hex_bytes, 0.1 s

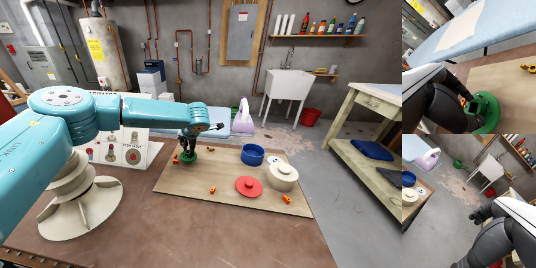R 438 21 68, 0 100 0, 31 0 95, 96, tips 15 -12 123, 21 106 124, 4 106 125. L -53 381 481, 0 100 0, 53 0 -85, 17, tips 15 -24 125, 15 -68 126, 6 -44 63. Base. Head 18 32. Camera 442, 0 53 85, 100 0 0

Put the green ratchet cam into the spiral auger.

8008008008008008000008008008008008008008008008007AC7E8766802800855FBC800800800800800800800800800800800800800800
